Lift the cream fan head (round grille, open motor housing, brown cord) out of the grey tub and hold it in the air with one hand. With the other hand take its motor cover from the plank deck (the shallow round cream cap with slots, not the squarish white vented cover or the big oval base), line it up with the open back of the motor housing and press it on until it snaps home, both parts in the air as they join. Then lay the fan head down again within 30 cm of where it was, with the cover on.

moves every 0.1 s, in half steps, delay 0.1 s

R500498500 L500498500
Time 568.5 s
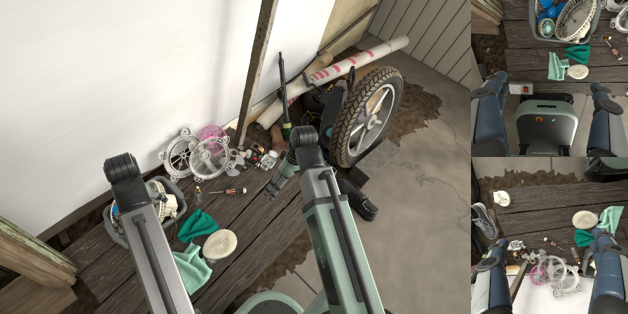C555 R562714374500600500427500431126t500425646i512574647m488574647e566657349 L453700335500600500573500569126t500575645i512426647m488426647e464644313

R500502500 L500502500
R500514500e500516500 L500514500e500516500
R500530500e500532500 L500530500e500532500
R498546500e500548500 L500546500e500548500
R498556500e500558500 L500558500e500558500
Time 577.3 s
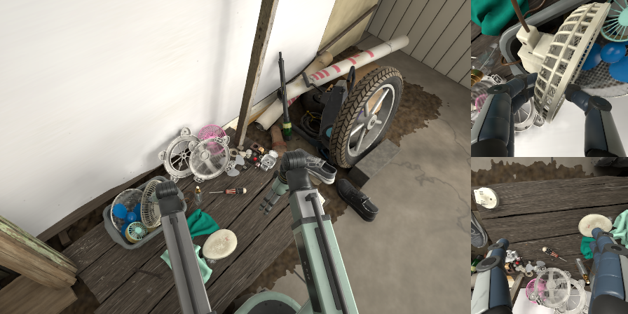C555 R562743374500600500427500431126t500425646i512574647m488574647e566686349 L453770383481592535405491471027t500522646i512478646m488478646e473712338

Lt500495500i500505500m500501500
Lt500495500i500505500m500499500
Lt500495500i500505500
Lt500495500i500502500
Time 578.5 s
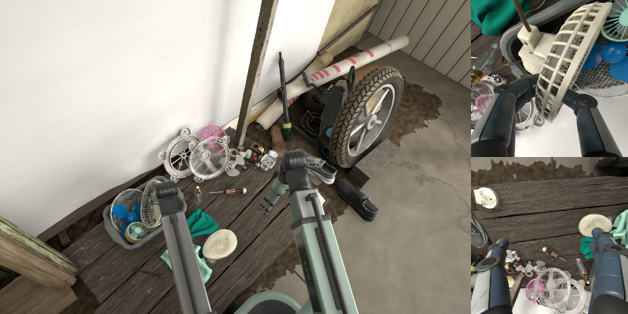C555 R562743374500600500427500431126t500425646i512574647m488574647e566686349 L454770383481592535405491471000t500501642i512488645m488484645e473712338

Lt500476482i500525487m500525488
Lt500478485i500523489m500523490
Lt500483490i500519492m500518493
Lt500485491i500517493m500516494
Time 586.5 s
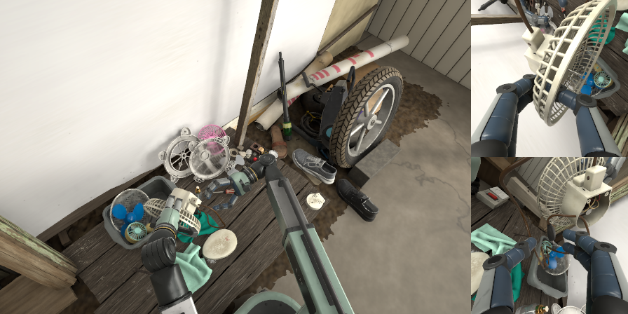C555 R501737365418517445455422543040t500472645i512528646m488528646e556722374 L472706344497564576470572438000t500500641i512489646m488485646e484674276

R472504489514502518500t500513497i500490498m500490498
R471504485t500499501i500499501m500499501
R470504481503500503500i500501501m500501501
R468504478
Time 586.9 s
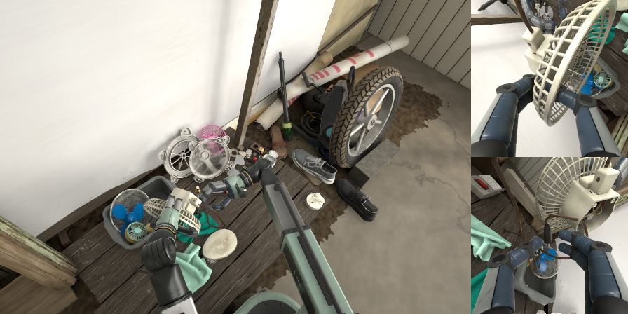C555 R496738362417514446462416538029t500477645i512523647m488523647e553724371 L472706344497564576470572438000t500500641i512489646m488485646e484674276

R470506479i500501500m500501500
R470506479
R475506482
R483502486
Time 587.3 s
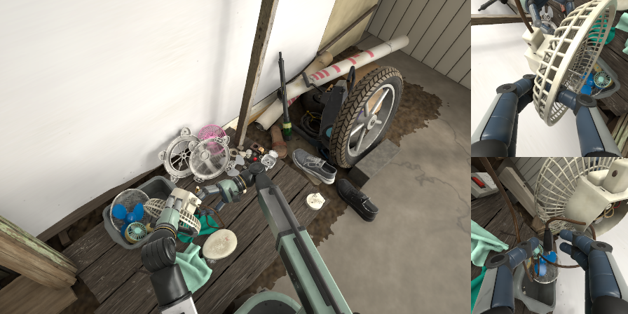C555 R490740359417514446462415537032t500475646i512524647m488524647e548726368 L472706344497564576470572438000t500500641i512489646m488485646e484674276

R490500491
hold
hold
Lt500479486i500528483m500524487
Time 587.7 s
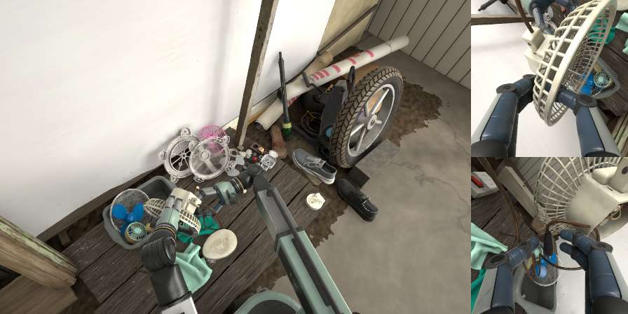C555 R489740358417514446462415537032t500475646i512524647m488524647e547726367 L472706344497564576470572438000t500500641i512489646m488485646e484674276

hold
hold
hold
R500500502t500506500i500495500m500495500
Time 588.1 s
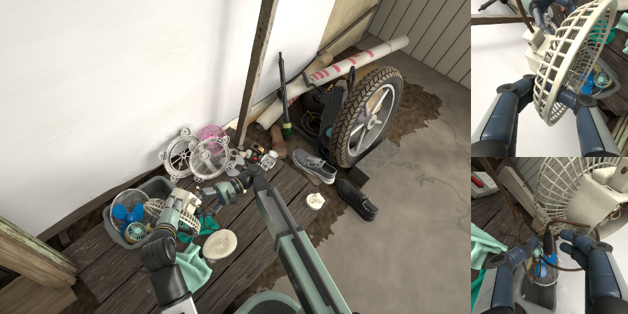C555 R489740358417514446462415537032t500475646i512524647m488524647e547726367 L472706344497564576470572438000t500500642i512489646m488486646e484674276

R498502501
R498502501t500506500i500495500m500495500
Rt500506500i500495500m500495500
Rt500506500i500495500m500495500
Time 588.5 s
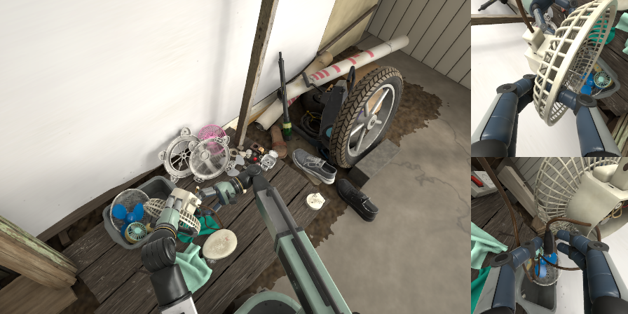C555 R489740358417514446462415537020t500482646i512518647m488518647e547726368 L472706344497564576470572438000t500500642i512489646m488486646e484674276

Rt500506500i500495500m500495500
Rt500506500i500495500m500495500
Rt500501500i500495500m500499500
Ri500495500
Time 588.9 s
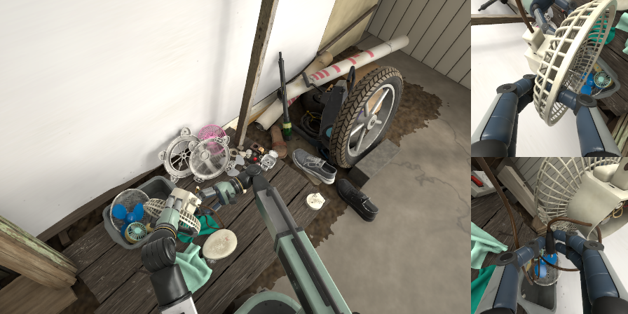C555 R489741358417514446462415537011t500486646i512513647m488516647e547726368 L472706344497564576470572438000t500500642i512489646m488486646e484674276

Rt500509496i500494498m500492497
Rt500524488i500485492m500482492
R500498500t500534479i500476487m500473487
Rt500536476i500473485m500470485
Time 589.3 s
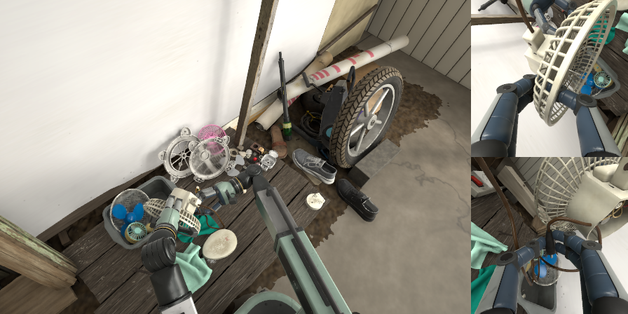C555 R489741358417514446462415537007t500489645i512511646m488514647e547726368 L472706344497564576470572438000t500501642i512489646m488486646e484674276

hold
Rt500534477
hold
hold
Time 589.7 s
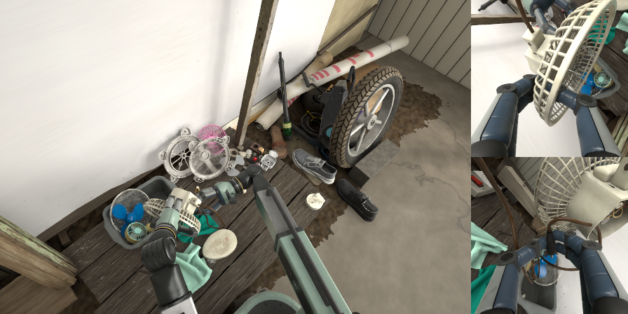C555 R489741358417514446462415537007t500489645i512511646m488514647e547726368 L472706344497564576470572438000t500501642i512489646m488486646e484674276

R504496507503506497500
R507494514506514493500
R513492524510524490500
R516490530513530487500
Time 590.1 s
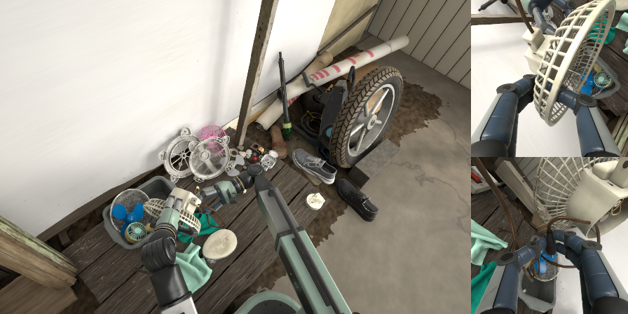C555 R490740360414519453461416537007t500489645i512511646m488514647e550724366 L472706344497564576470572438000t500501642i512489646m488486645e485674276

R517488533516534483500
R515484534516536483500
R513480532516536483500
R509478531516536483500
